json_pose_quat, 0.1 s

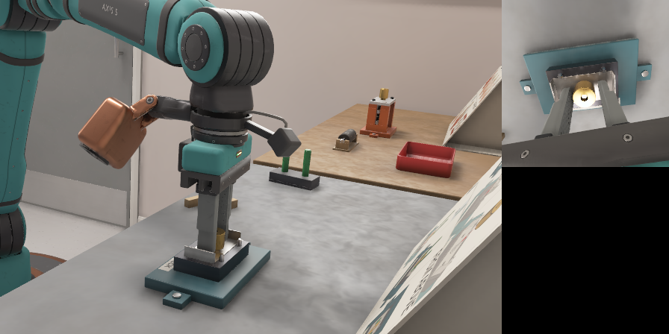R 843 -192 50, 0 0 -100, 26 -96 0, 33. Camera 1193 -693 307, -50 82 -26, 84 54 8
{"arm": {"position": [0.843, -0.192, 0.050], "rotation": [0.000, -0.991, -0.133, 0.002], "gripper": 0.033}}

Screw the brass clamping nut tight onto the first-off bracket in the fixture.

{"arm": {"position": [0.842, -0.192, 0.049], "rotation": [-0.003, -0.913, -0.408, -0.001]}}
